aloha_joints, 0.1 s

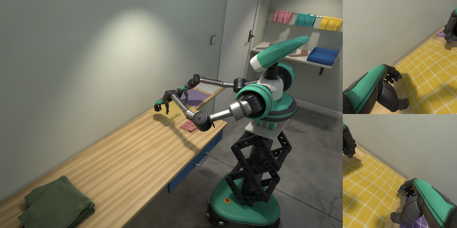R joints 60 2 -48 61 20 -71 42, 646 16 929, -2 7 -100, 100 2 -1, 57, tips 15 11 124, 21 83 126, 4 83 126, -13 83 121, -28 85 109. L joints 57 36 -47 72 49 -62 21, 653 235 927, -2 -8 -100, -100 8 1, 57, tips 15 -11 124, 21 -83 126, 4 -83 126, -13 -83 122, -27 -85 109. Torso joints 304. Base. Camera -337 1403 1924, 51 -65 -56, -78 -62 1
[1.001, 0.629, -0.814, 1.254, 0.851, -1.081, 0.359, 0.60, 0.015, -0.011, 0.124, 0.021, -0.083, 0.126, 0.004, -0.083, 0.126, -0.013, -0.083, 0.122, -0.027, -0.085, 0.109, 1.042, 0.036, -0.831, 1.069, 0.341, -1.247, 0.728, 0.59, 0.015, 0.011, 0.124, 0.021, 0.083, 0.126, 0.004, 0.083, 0.126, -0.013, 0.083, 0.121, -0.028, 0.085, 0.109, 0.304, 0.000, 0.000, 0.000]

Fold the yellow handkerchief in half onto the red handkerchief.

[1.050, 0.550, -0.824, 1.095, 0.849, -1.032, 0.283, 0.59, 0.015, -0.011, 0.124, 0.021, -0.083, 0.126, 0.004, -0.083, 0.126, -0.013, -0.083, 0.122, -0.027, -0.085, 0.109, 1.091, -0.021, -0.825, 0.903, 0.337, -1.158, 0.705, 0.59, 0.015, 0.011, 0.124, 0.021, 0.082, 0.126, 0.004, 0.082, 0.126, -0.013, 0.083, 0.121, -0.028, 0.085, 0.109, 0.304, 0.000, 0.000, 0.000]
